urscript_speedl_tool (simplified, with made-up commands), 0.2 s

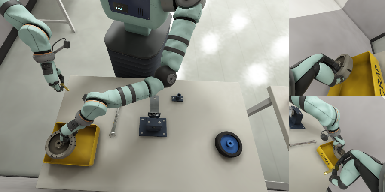R -326 534 300, 0 100 0, 13 0 -99, 3, tips 15 27 90, 16 48 92, 6 38 53. L -290 616 119, -28 94 -21, 74 35 57, 11, tips 12 -27 104, 18 -50 105, 3 -51 106. Base. Camera 720, 1 90 43, 100 -1 0

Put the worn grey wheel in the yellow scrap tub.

right: speedl(in_tool([0.000, 0.000, 0.000, 0.00, 0.00, 0.00]), a=5)
right: rq_move(254)
right: set_thumb([0.000, 0.000, 0.000])
right: set_index([0.000, 0.000, 0.000])
right: set_middle([0.000, 0.000, 0.000])
left: speedl(in_tool([-0.013, 0.032, 0.098, 0.00, 0.00, 0.00]), a=5)
left: rq_move(254)
left: set_thumb([0.000, 0.000, 0.000])
left: set_index([0.000, 0.000, 0.000])
left: set_middle([0.000, 0.000, 0.000])
set_base([0.000, 0.000, 0.00])
